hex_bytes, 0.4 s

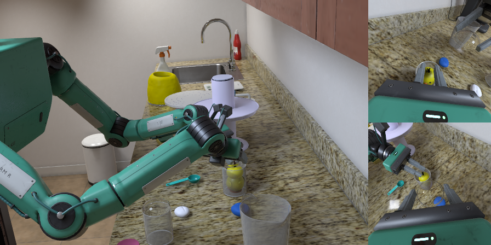R 90 512 1100, 33 64 70, 91 0 -42, 74. L 111 573 1222, 52 50 -69, -80 0 -60, 24. Base. Camera 687, -3 34 94, 100 8 0

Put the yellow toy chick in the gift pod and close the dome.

8008008008008008006A58AC81664980A7FC7F3C8F800800800
